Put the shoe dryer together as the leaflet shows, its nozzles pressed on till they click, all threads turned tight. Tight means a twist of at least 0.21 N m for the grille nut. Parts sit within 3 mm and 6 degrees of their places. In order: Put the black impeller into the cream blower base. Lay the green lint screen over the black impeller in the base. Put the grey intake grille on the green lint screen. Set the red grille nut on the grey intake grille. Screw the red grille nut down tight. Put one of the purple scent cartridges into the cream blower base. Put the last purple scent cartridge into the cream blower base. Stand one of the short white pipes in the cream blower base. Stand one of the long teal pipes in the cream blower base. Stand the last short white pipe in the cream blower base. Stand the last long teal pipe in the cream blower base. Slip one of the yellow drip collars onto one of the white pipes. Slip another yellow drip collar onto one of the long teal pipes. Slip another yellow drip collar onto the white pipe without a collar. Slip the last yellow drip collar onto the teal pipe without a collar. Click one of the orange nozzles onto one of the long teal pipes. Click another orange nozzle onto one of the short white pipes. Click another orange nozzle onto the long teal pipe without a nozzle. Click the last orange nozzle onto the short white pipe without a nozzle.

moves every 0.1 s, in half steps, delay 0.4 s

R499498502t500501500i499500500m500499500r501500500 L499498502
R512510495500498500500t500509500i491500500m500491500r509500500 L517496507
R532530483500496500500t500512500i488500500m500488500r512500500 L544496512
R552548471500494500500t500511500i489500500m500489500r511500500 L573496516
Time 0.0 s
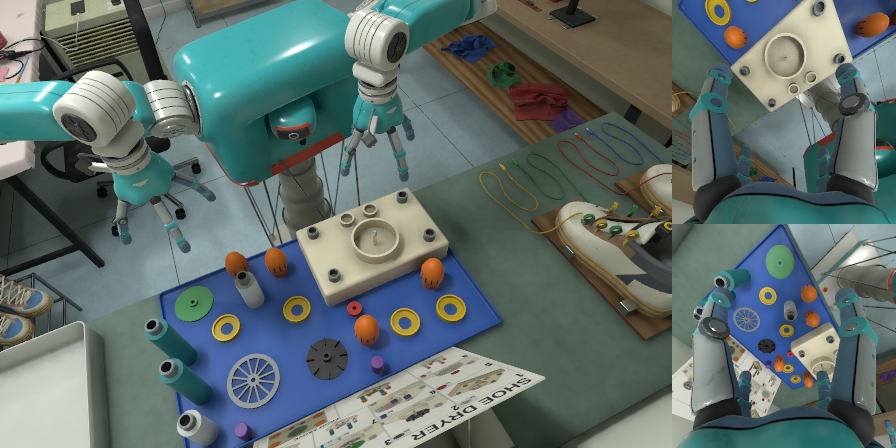C553 R420627354500600499585500553126t500427623i572500623m500572623r428500623e353589379 L507632387500600499416500446126t500573623i573500623m500427623r427500623e551593444

R562560465500492500500t500508499i490500499m500490499r510500499 L589494520
R564566461500490500500t500506500i490500500m500490500r510500500 L594492523
R565566462498490499500t500505500i489500500m500489500r511500500 L594494523
R566566461498490499500t500505500i488500500m500488500r512500500 L596494524
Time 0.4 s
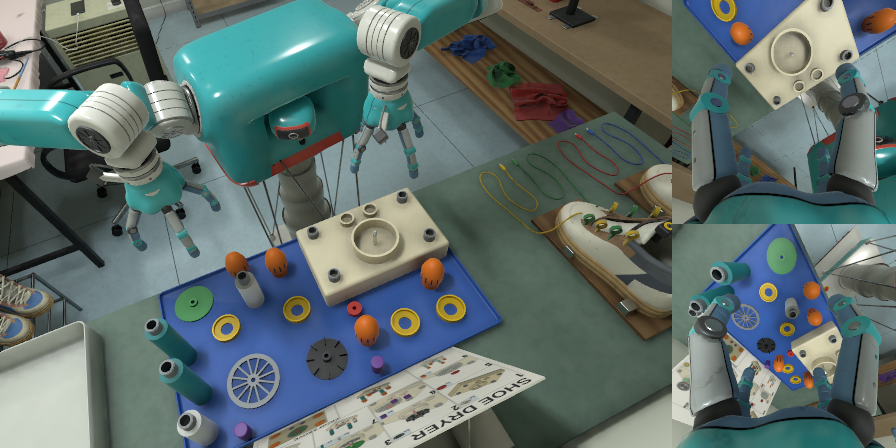C553 R425631351500600499583500555111t500437624i562500624m500562624r438500624e356588378 L514632389500600499416500446126t500573623i573500623m500427623r427500623e554593446

R566566461498490499500t500507500i489500500m500489500r511500500e577506466 L596494524
R565566462498492499500t500508500i489500500m500489500r511500500 L594494523
R565564462498492499500t500508500i488500500m500488500r512500500 L594496523
R564566461500492500500t500508500i488500500m500488500r512500500 L595498521500500500500e528508540
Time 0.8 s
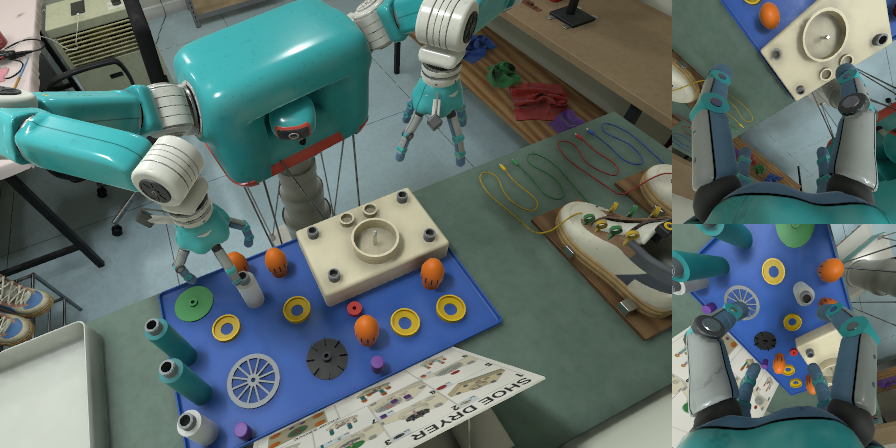C553 R440646342500600500579500561092t500445623i551500623m500551623r449500623e370587370 L535631394500600499416500446126t500573623i573500623m500427623r427500623e566595455

R561568462500492500500t500509500i488500500m500488500r512500500 L594502523e525508538
R560570464498490499500t500512500i487500500m500487500r513500500 L594506523
R559574466498490499500t500512500i488500500m500488500r512500500 L592512522
R555578468499492497500t500512500i494500500m500494500r506500500 L576522520
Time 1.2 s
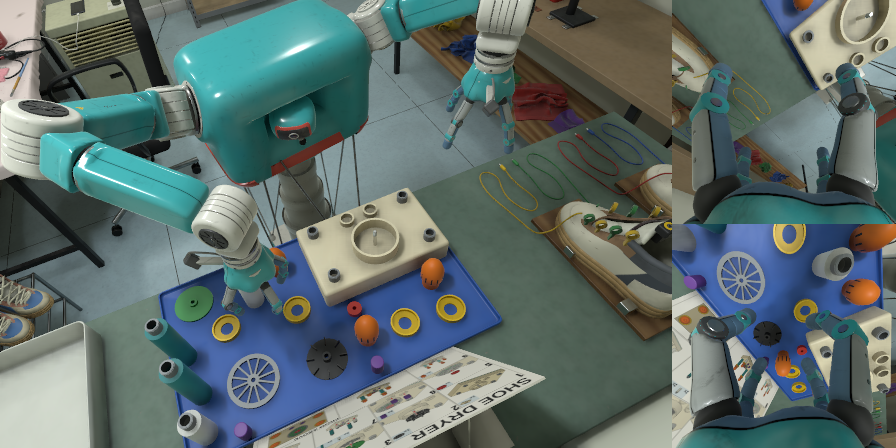C553 R456664332500600500574501567066t500456623i536500624m500536624r464500624e392592360 L559631399500600499416499446126t500573623i573500623m500427623r427500623e576599466

R552582471499494497500t500513499i495500499m500495499r505500499 L552532514
R539576478498496499500t500505498i491500497m500491497r509500497 L526526507
R524566485500496500500t500516492i473500485m500473485r527500485 L509510505
R510542494t500503500i499500500m500499500r501500500
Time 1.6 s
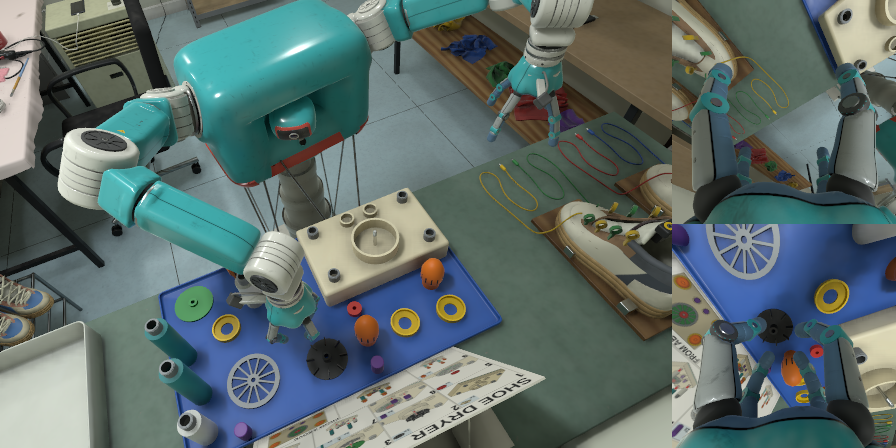C553 R468679325500600500570500572042t500468623i524500624m500524624r476500624e404600356 L577633403500600500416499446126t500573623i573500623m500427623r427500623e580601472

R503516499498500499500t500513495i485500491m500485491r515500491
Rt500495504i512500506m500512506r488500506
Rt500503500i497500499m500496499r503500499
Rt500494504i512500505m500511505r488500505
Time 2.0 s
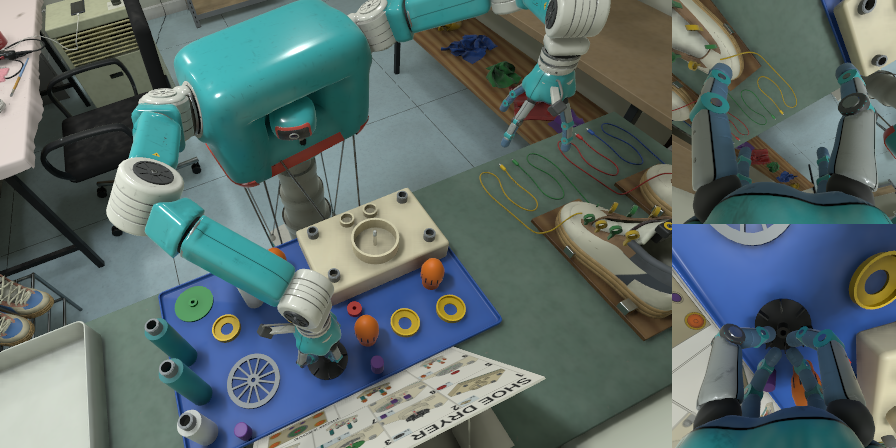C553 R476695321500600500567500574012t500482619i508500617m500508617r492500617e416613353 L583638405500600500416500446126t500573623i573500623m500427623r427500623e582604475

Ri508500503r492500503
R497494501
R496492503 L496494503
Ri502500501r498500501
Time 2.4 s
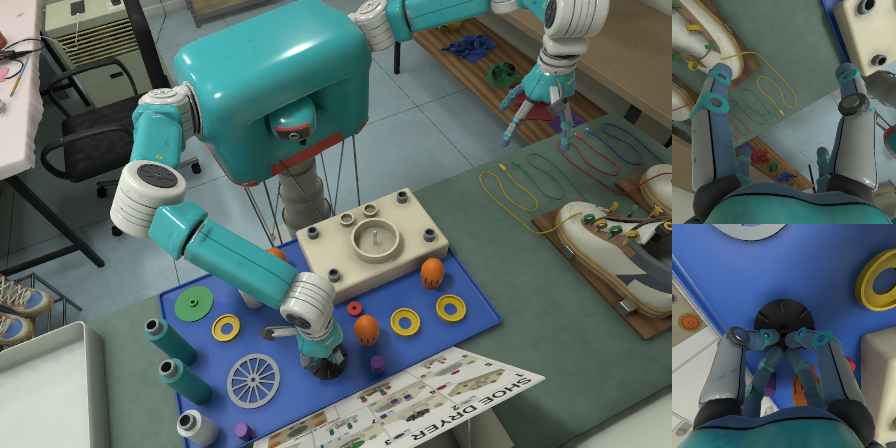C553 R476696321500600499567500574014t500484621i511500620m500511620r489500620e417615353 L582638405500600500416500446126t500573623i573500623m500427623r427500623e582604475

L499494502
hold
hold
R502514501
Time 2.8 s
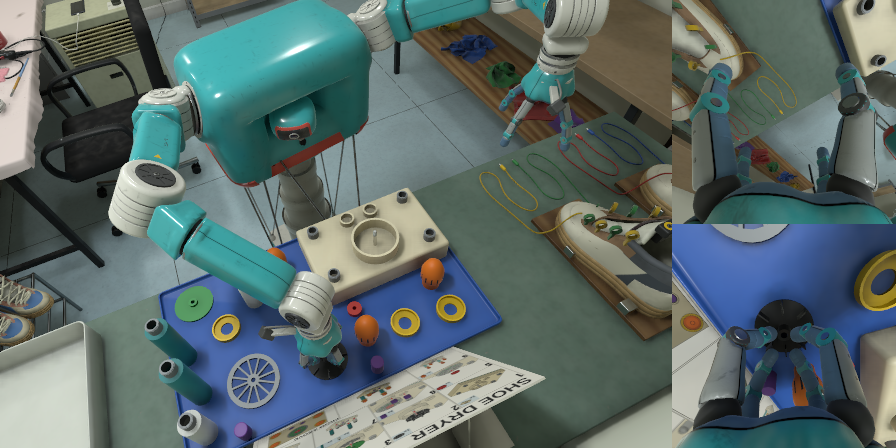C553 R476696321501600499567500574025t500480623i519500623m500519623r481500623e416614353 L582638405500600500416500446126t500573623i573500623m500427623r427500623e582604475

R504530502
R504534502
R502526501
R499512502
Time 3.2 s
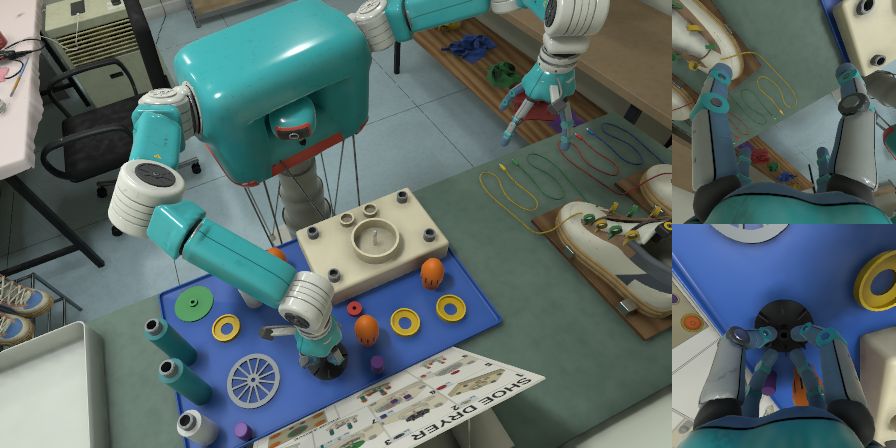C553 R476696321501600499567500574025t500480623i519500623m500519623r480500623e416614353 L582637405500600500416500446126t500573623i573500623m500427623r427500623e582604474

hold
hold
Rt500504500i496500500m500497500r503500500
Rt500505500m500496500r504500500
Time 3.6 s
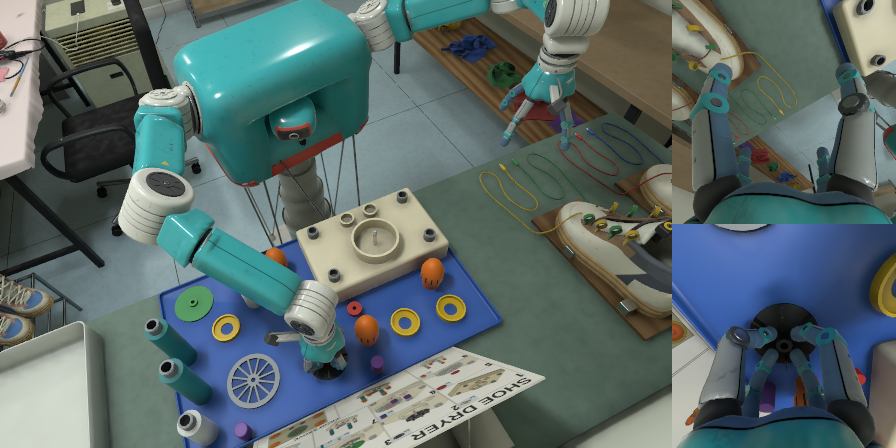C553 R477703321501600499567500574025t500480623i519500623m500519623r482500623e418619353 L582637405500600500416500446126t500573623i573500623m500427623r427500623e582604474

Rt500505500i496500500
R499498502t500505500i495500500m500496500r504500500
Rt500505500i495500500m500496500r504500500
Rt500499500i500500499m500500501r504500500
Rt500506497i491500496m500492496r508500496
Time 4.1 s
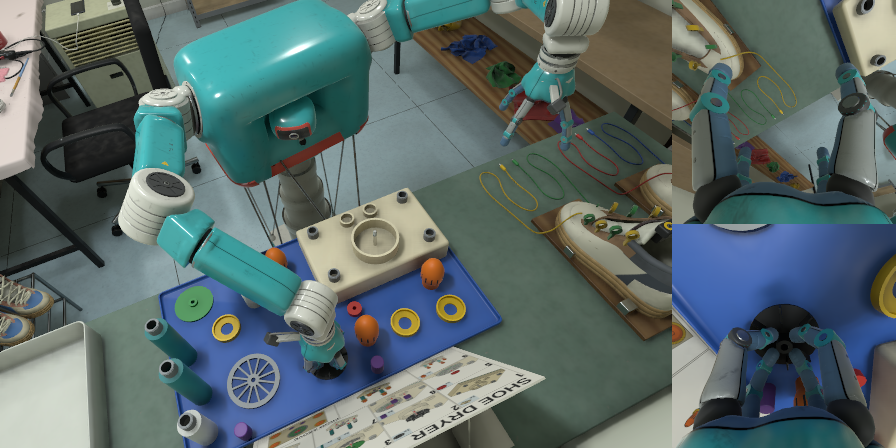C553 R477703321501600499567500574020t500483623i516500623m500517623r484500623e418619353 L582638405500600500416500446126t500573623i573500623m500427623r427500623e582604474

Rt500512493i482500490m500483490r516500490
R499492502i482500490m500483490r516500490
R500466504
R503434506500498500500m500485492
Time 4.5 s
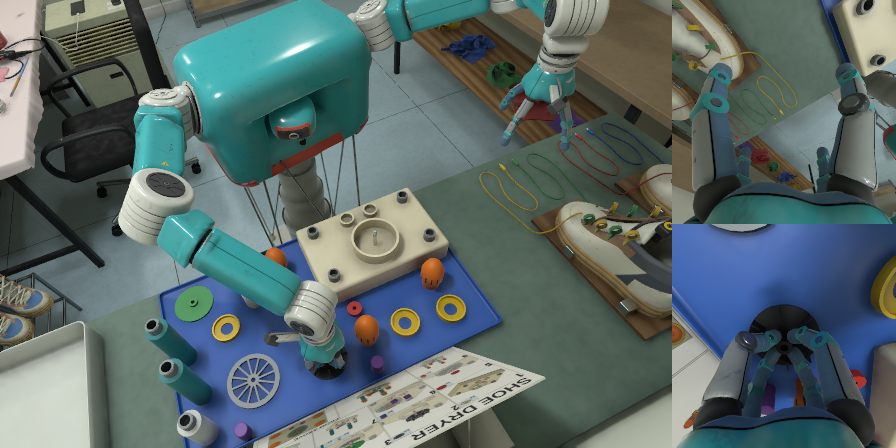C553 R477703321501600499567500574015t500486624i514500624m500515624r486500624e418619353 L582637405500600500416500446126t500573623i573500623m500427623r427500623e582604474

R508412515500492500500i484500491
R513404527500488500500
R520406543500482500500e497442519
R529416556500474500500e507446522
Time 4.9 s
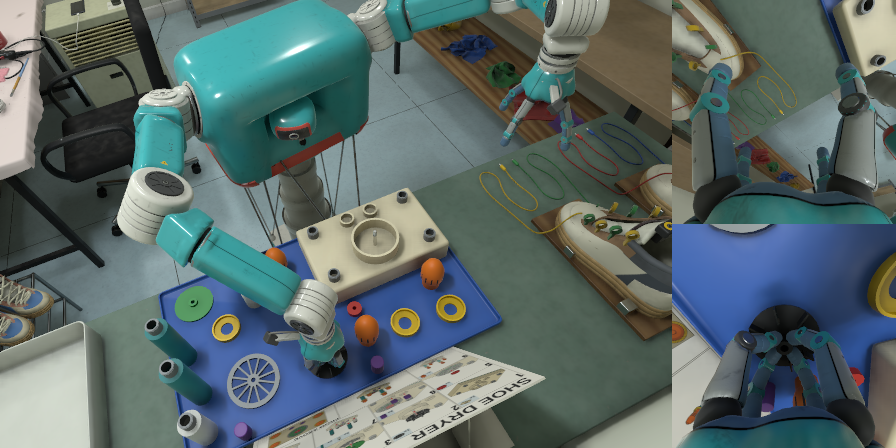C553 R477699321501600499567500574012t500488623i513500623m500513622r488500622e417615353 L582638405500600500416500446126t500573623i573500623m500427623r427500623e582604474

R534434568500470500500
R536450576500466500500
R537466579500464500500
R539478580500464500500
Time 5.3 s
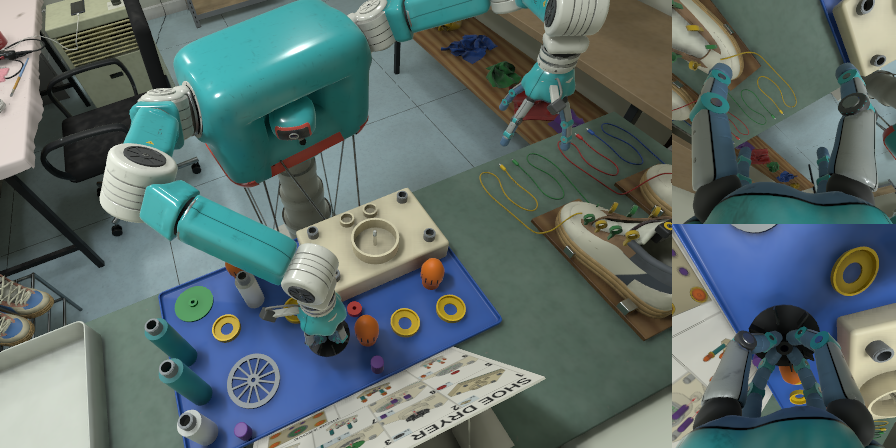C553 R480681327501600499560500580012t500488623i513500623m500513622r488500622e416606356 L582637405500600500416500446126t500573623i573500623m500427623r427500623e582604475

R539486580500464500500
R537492579502464501500
R538494577503464499500
R539496580501466498500
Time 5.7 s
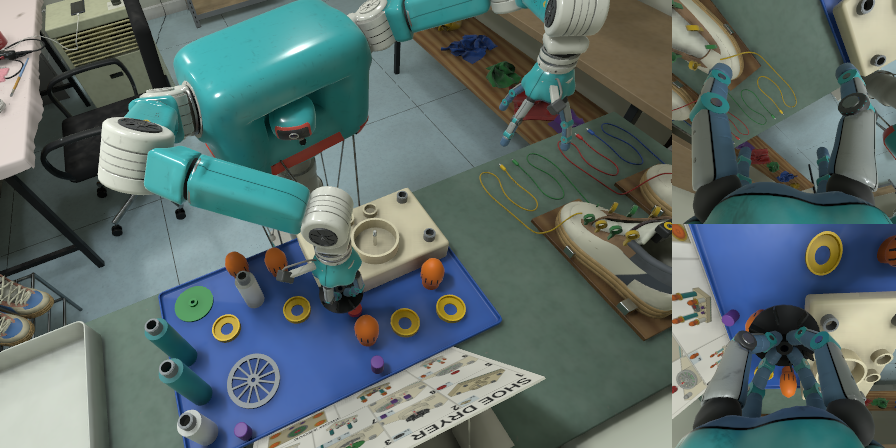C553 R488670343501600499538501592012t500488623i513500623m500513622r488500622e419598360 L582638405500600500416500446126t500573623i573500623m500427623r427500623e582604474

R539502580500466500500
R536510576500466500500
R529520561500472500500
R520526543501480498500
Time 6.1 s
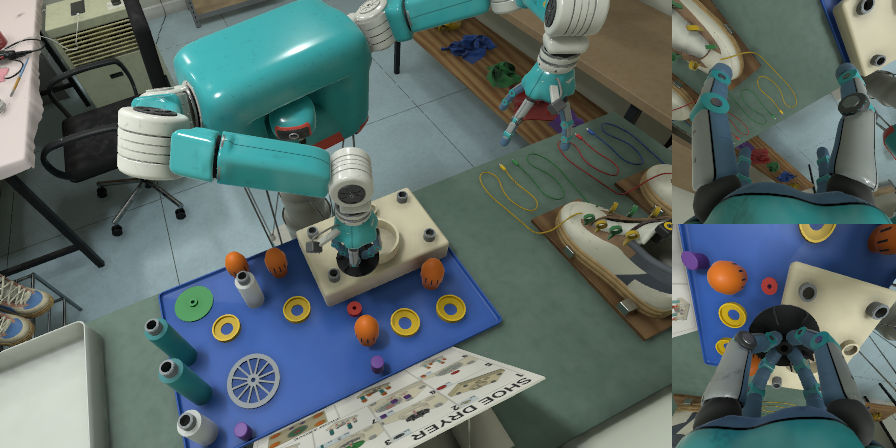C553 R496668360501600500511500599012t500488623i513500623m500513622r488500622e426596364 L582637405500600500416500446126t500573623i573500623m500427623r427500623e582604474

R510518524501490498500
hold
hold
hold
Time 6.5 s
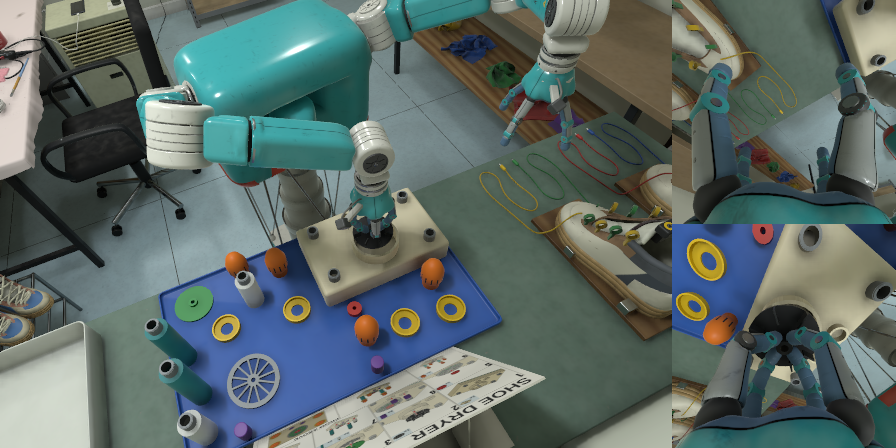C553 R504671376500600500487500599012t500488623i513500623m500513622r488500622e435597368 L582637405500600500416500446126t500573623i573500623m500427623r427500623e582604474

R495500502
R492506502
R494516503
R496522503
R499516502
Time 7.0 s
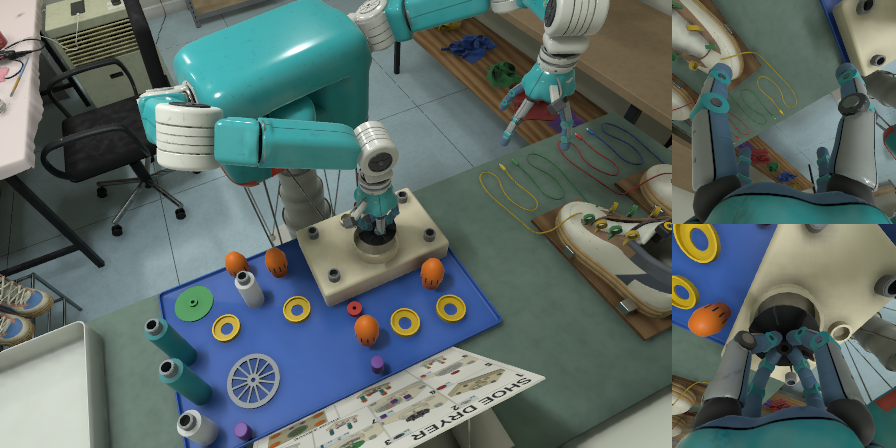C553 R506674379501600500482500598012t500488623i513500623m500513622r488500622e436598368 L582637405500600500416500446126t500573623i573500623m500427623r427500623e582604474

hold
hold
hold
R499524502
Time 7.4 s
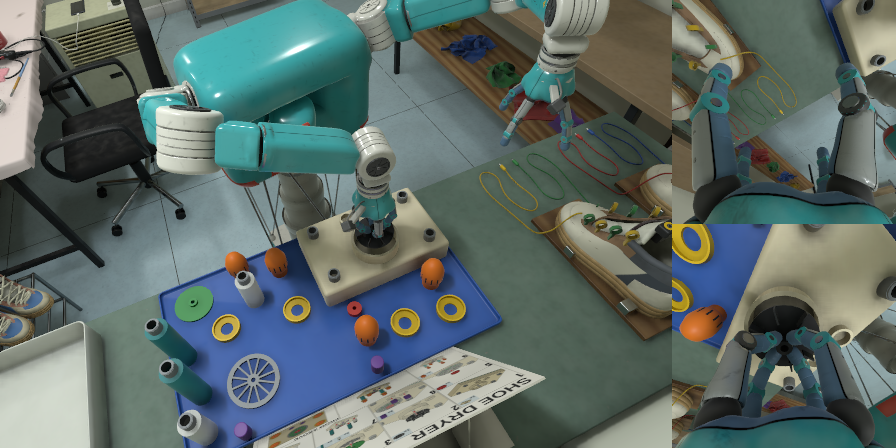C553 R505678379501600500483500598012t500488623i513500623m500513622r488500622e436600367 L582637405500600500416500446126t500573623i573500623m500427623r427500623e582604474

R499548502
R499548502
R497534501m501485492
R498518504m501485492
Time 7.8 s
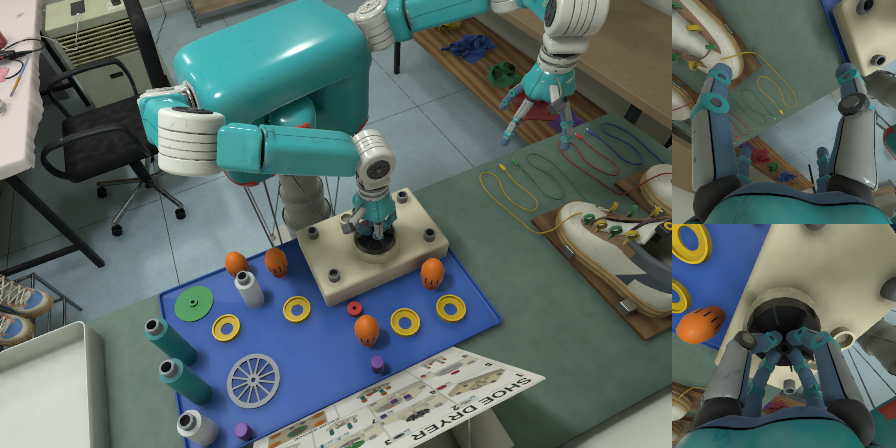C553 R505679379501600500483500598012t500488623i513500623m500513622r488500622e437600367 L582637405500600500416500446126t500573623i573500623m500427623r427500623e582604474

R499504502m501485492
Rt500512493i482500489m501483490r517500490
Rt500514492i480500488m501481489r519500489 L499498502
Rt500511494i483500491m501485492r515500492
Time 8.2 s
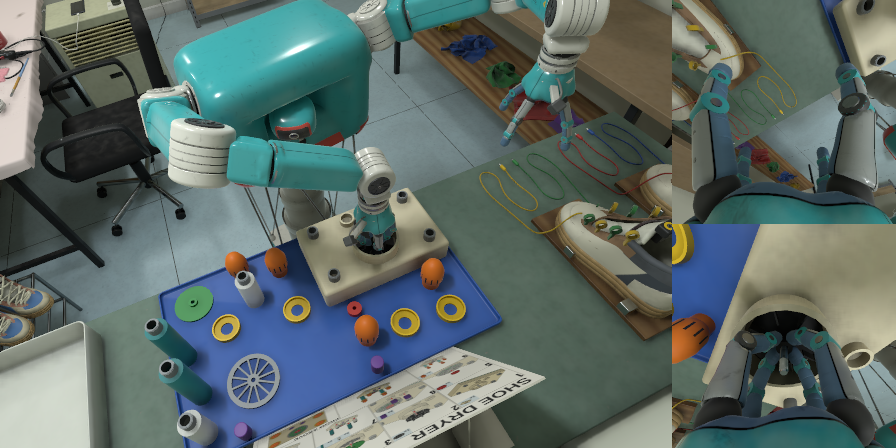C553 R505689379501600500483500598012t500488622i513500622m500513622r488500622e439605366 L582638405500600500416500446126t500573623i573500623m500427623r427500623e582604475

R499498502t500504498i494500497m500495497r505500497
R499496502t500499500i501500500m500501500r499500500
Rt500498500i502500500m500502500r498500500e503490506
Rt500497500i503500500m500503500r497500500
Rt500497500i503500500m500503500r497500500
R499492502t500497500
R499468502t500497500i502500500r498500500
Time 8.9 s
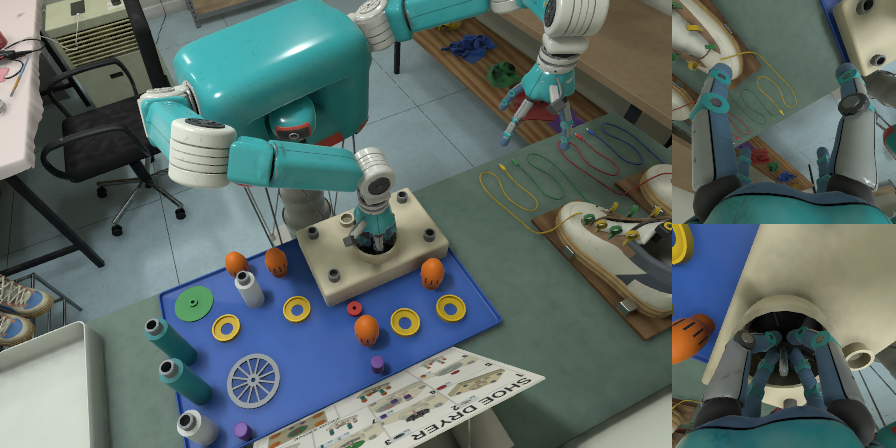C553 R505689379501600500483500598014t500487623i514500623m500514622r486500622e439605366 L582638405500600500416500446126t500573623i573500623m500427623r427500623e582604475

R497438501i502500500m500501500r498500500
R488416498m500501500
R475406496m500501501r498500501
R451414490m500501501
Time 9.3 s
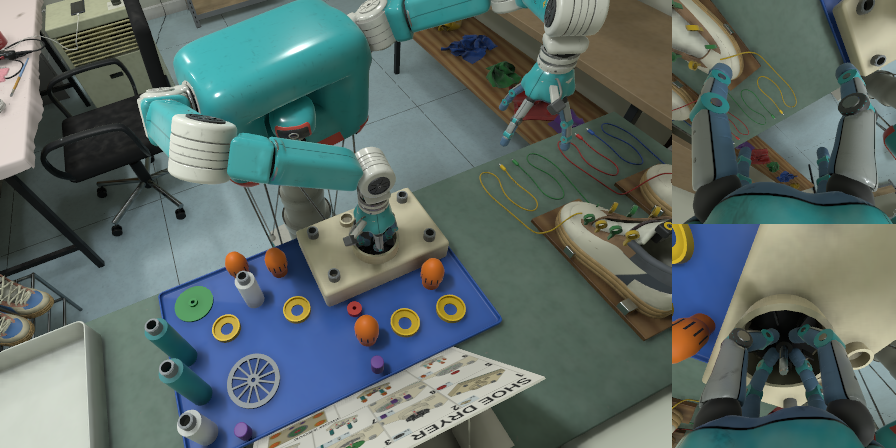C553 R505686379501600500483500598021t500483623i517500623m500517622r483500622e439603367 L582638405500600500416500446126t500573623i573500623m500427623r427500623e582604475

R428430486499500502500
R412454482
R404474480
R398490479
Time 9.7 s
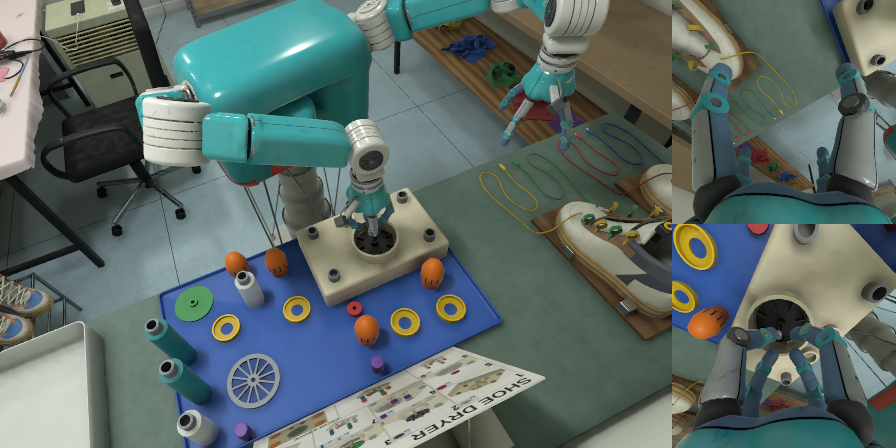C553 R501670378501600500483500598023t500482623i518500623m500518623r481500623e433595368 L582638405500600500416500446126t500573623i573500623m500427623r427500623e582604475

R398500479
R398506479
R399512480
R399514480
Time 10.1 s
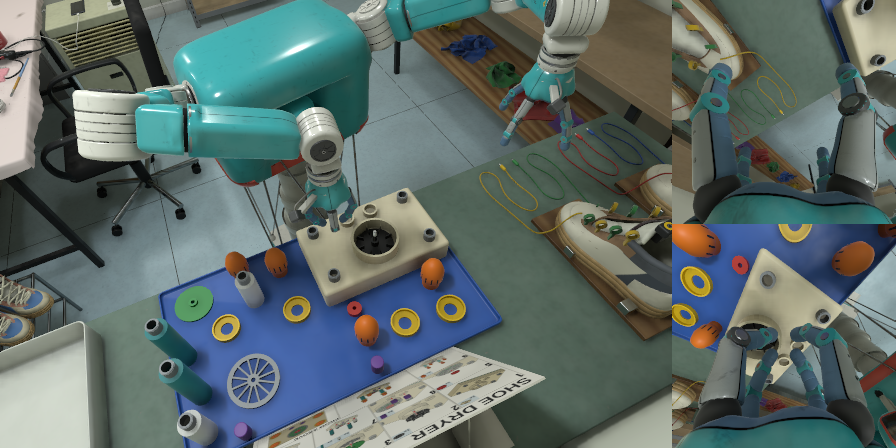C553 R481661374501600499483501598024t500482623i519500623m500519623r481500623e414588364 L582638405500600500416500446126t500573623i573500623m500427623r427500623e582604475

R399512480
R399512480e399518519
R401514481
R401514481
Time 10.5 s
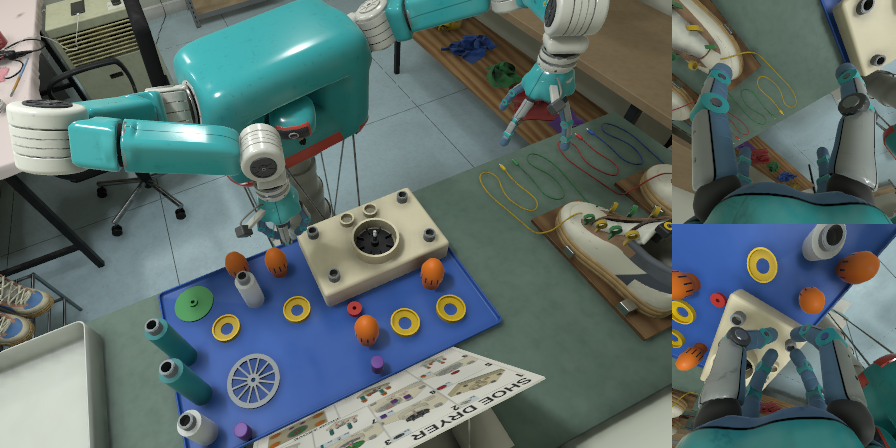C553 R458664368501600499483501598024t500482623i519500623m500519623r481500623e391589362 L582638405500600500416500446126t500573623i573500623m500427623r427500623e582604475

R399518480
R402524479
R406532481
R411542484
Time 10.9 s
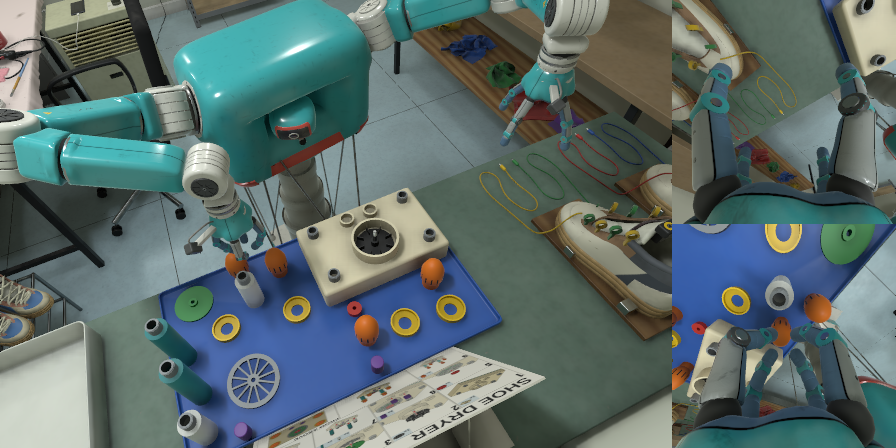C553 R434668363501600499483501598024t500482623i519500623m500519623r481500623e363596367 L582638405500600500416500446126t500573623i573500623m500427623r427500623e582604475

R416554483
R431568486
R447578490
R466574496
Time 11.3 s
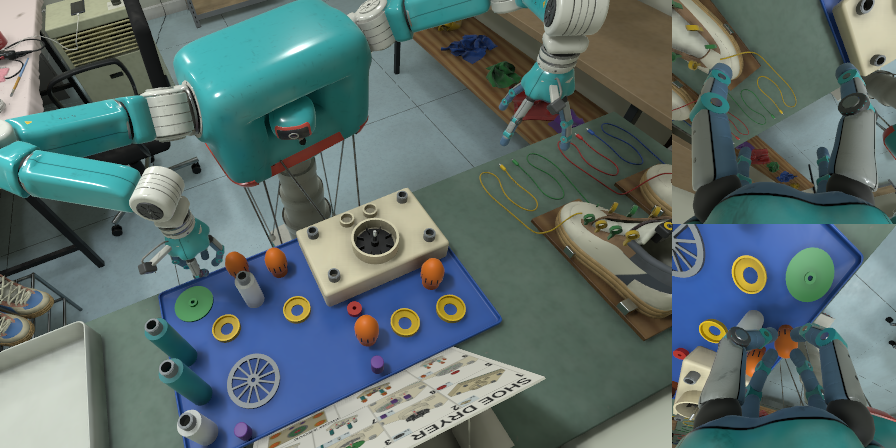C553 R415674359501600499483501599024t500482623i519500623m500519623r481500623e347604375 L582637405500600500416500446126t500573623i573500623m500427623r427500623e582604475

R483560498
R494532499
R497510501
hold
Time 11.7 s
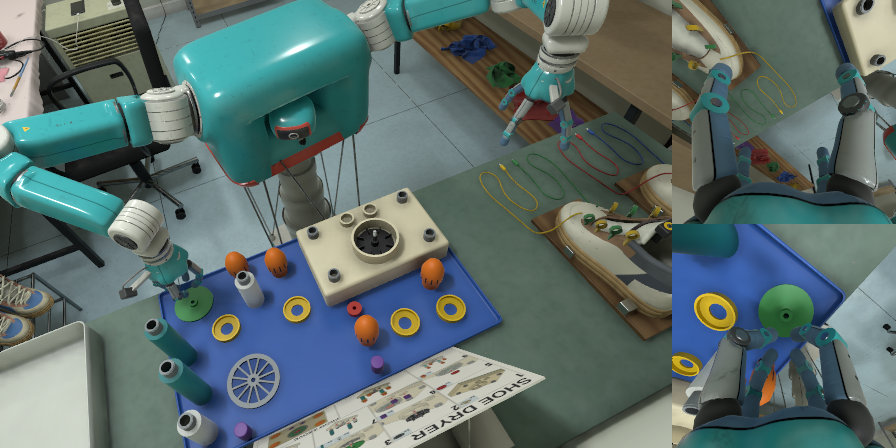C553 R400692356500600499483501599024t500482623i519500623m500519623r481500623e338612382 L582637405500600500416500446126t500573623i573500623m500427623r427500623e582604475

hold
hold
hold
R502496501
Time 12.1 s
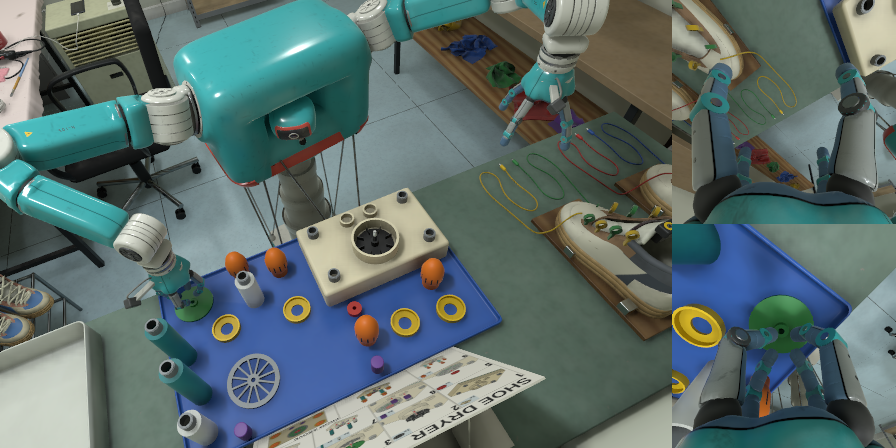C553 R399697355500600499483501599024t500482623i519500623m500519623r481500623e338612381 L582637405500600500416500446126t500573623i573500623m500427623r427500623e582604475

hold
hold
R500498500
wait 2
Rt500497501i503500501m500502500r498500500
hold
R500506500500498500500t500498500i502500500
R501524498i501500500
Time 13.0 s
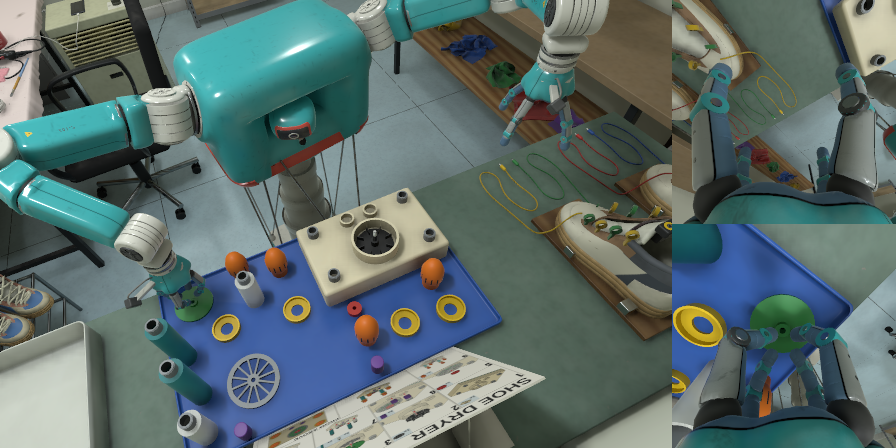C553 R400697355500600499483501599024t500481623i519500623m500519623r481500623e339612380 L582638405500600500416500446126t500573623i573500623m500427623r427500623e582604475

R500532496
R498530499
R499520502
R499508502
Rm500501500
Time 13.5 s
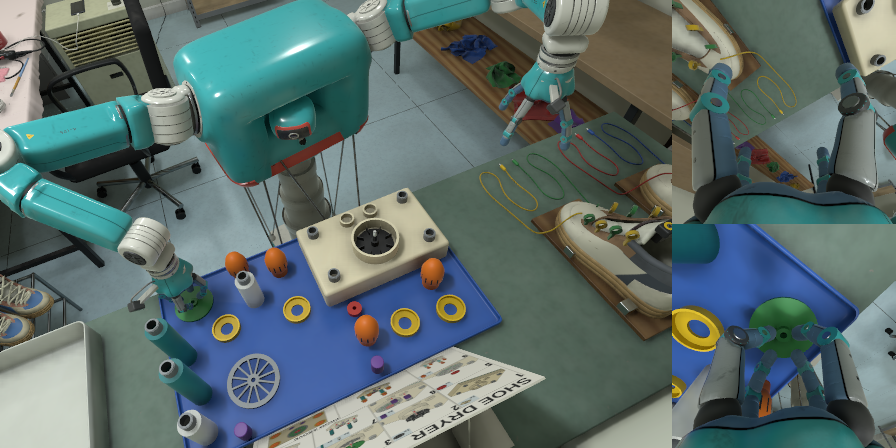C553 R400701354500600499482501598028t500479623i521500623m500521623r479500623e341612378 L582638405500600500416500446126t500573623i573500623m500427623r427500623e582604475

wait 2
Rt500504500i496500500m500496500r504500500
hold
Rt500504500i495500500m500496500r504500500
Rt500504500i496500500m500496500r505500500
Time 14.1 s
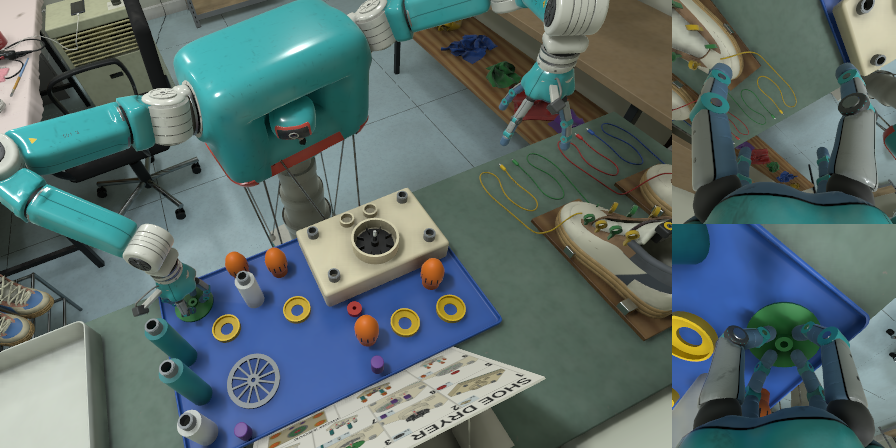C553 R400704355500600499482501598028t500479623i521500623m500521623r479500623e342613377 L582638405500600499416500446126t500573623i573500623m500427623r427500623e582604475

Rt500504500i495500500m500496500
Rt500504500i495500500m500496500r505500500
Rt500499500i501500500m500498500r505500500
Rt500499500i501500500m500501500r505500500
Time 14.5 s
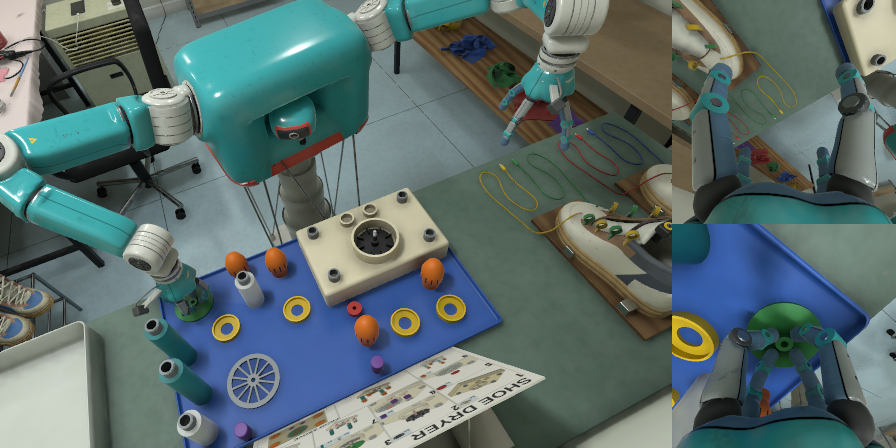C553 R400704354500600499482501598020t500483623i518500623m500517623r481500623e342613377 L582638405500600500416500446126t500573623i573500623m500427623r427500623e582604475

Rm500501500
Rt500510496i487500494m500487494r512500494
Rt500518490i475500485m500475485r523500485
Rt500523485i467500477m500469477r530500476
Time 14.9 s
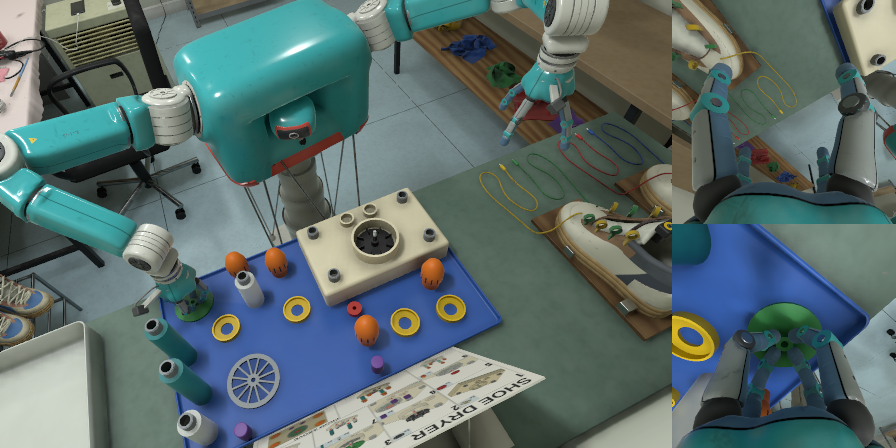C553 R400704354500600499482501598017t500484623i517500623m500515623r487500623e342613377 L582638405500600499416500446126t500573623i573500623m500427623r427500623e582604475

R499484502i469500478
R502458501t500516489i473500481m500474481r526500481
R510424503t500517489i473500480m500473480r526500480
R520404506t500517488i472500479m500473479r527500479
R532400508
